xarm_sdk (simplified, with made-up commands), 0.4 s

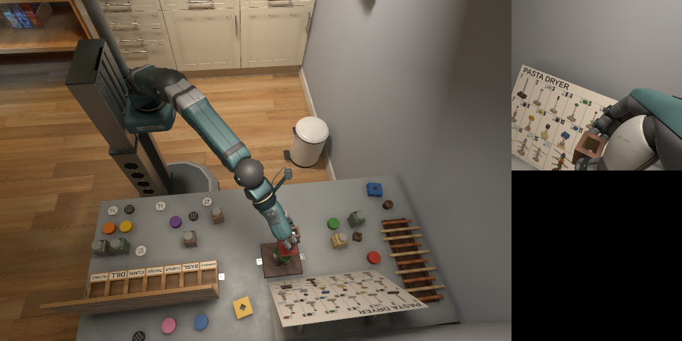R 530 -657 340, 49 -3 -87, 2 -100 5, 25, tips 15 26 124, 21 66 125, 4 66 126. Base. Camera 364 -888 1115, 9 50 -86, 99 -13 3
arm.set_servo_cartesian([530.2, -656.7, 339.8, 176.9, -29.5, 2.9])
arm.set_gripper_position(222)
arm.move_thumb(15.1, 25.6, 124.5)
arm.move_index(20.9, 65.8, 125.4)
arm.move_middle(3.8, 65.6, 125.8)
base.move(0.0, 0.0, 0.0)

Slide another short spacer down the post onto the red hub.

arm.set_servo_cartesian([529.6, -656.4, 330.9, 177.0, -29.5, 2.9])
arm.set_gripper_position(89)
arm.move_thumb(16.5, 38.9, 120.5)
arm.move_index(20.1, 57.6, 122.7)
arm.move_middle(4.0, 60.6, 123.9)
base.move(-0.1, 0.0, 0.0)
